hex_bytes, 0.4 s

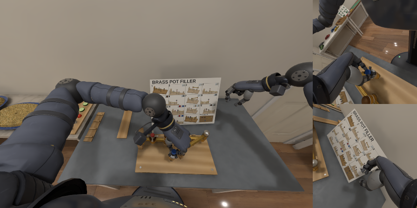R 375 368 356, 0 100 0, -59 0 81, 22, tips 15 29 124, 23 66 126, 7 65 125, -10 40 66, -22 39 60. L 73 430 145, 0 100 0, -85 0 52, 7, tips 15 -30 125, 16 -60 126, 7 -45 63, -10 -42 56, -22 -42 51. Base. Camera 610, 0 73 68, 100 0 0

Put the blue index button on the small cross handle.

800800800800800800C588008008008008008008008008008008008008008008008057FD80C800800800DD77F18D98287DE73482B80080080080380E800800800800800800800
